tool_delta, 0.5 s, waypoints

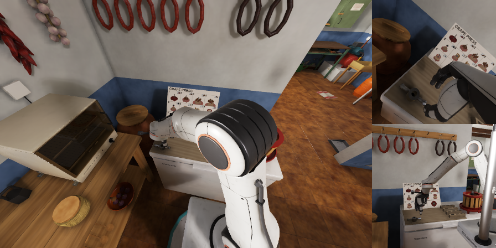R -123 688 504, 0 100 -1, 13 1 99, 62, tips 21 24 176, 34 108 178, 9 108 178, -14 57 94, -31 56 84. Base. Head 12 46. Camera 1636, 0 72 69, 100 0 0

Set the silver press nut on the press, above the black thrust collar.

R550487531499501507501t500500500i500500500r500501500l501500500 B500500500 E500500
